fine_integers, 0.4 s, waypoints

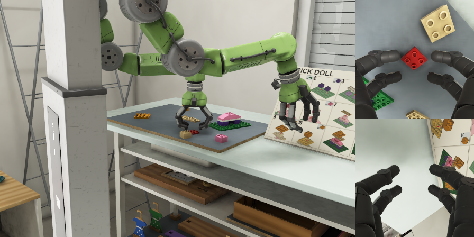R 523 -277 122, 39 -7 -92, 92 -4 40, 44, tips 18 -30 147, 18 30 146, -18 30 146, -18 -30 146. L 356 90 30, 0 0 -100, -82 58 0, 40, tips 19 29 131, 18 -27 130, -18 -27 130, -18 27 130. Base. Camera -381 -1041 416, 49 83 -25, 86 -50 2
52316,-27669,12227,20273,19164,3485,4389,1843,-2993,14650,1842,2996,14629,-1842,2996,14629,-1842,-2995,14629,35585,8953,2956,-14420,27864,-2,4017,1858,2889,13070,1842,-2728,13008,-1842,-2719,13031,-1842,2726,13023,0,0,0

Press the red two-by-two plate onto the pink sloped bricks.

52331,-27674,12222,20276,19167,3477,4403,1843,-2987,14654,1842,3031,14635,-1842,3031,14635,-1842,-3029,14635,35666,8844,1454,-14182,27996,9,2636,1859,2158,13083,1842,-1972,13060,-1842,-1984,13092,-1842,1968,13074,3,4,-1
